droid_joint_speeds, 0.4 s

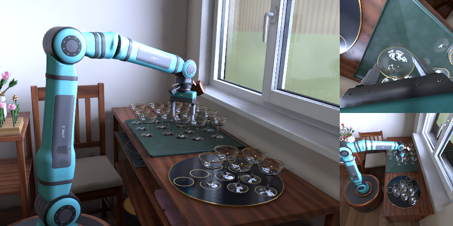R joints -54 1 105 0 74 -26, 407 487 902, -1 1 -100, -99 17 1, 86. Base. Camera 743 -934 1295, -26 93 -25, 96 28 3

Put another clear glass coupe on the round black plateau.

[0.37, -0.01, -0.05, -0.01, 0.06, -0.45, 0.25, 0.000, 0.000, 0.000]
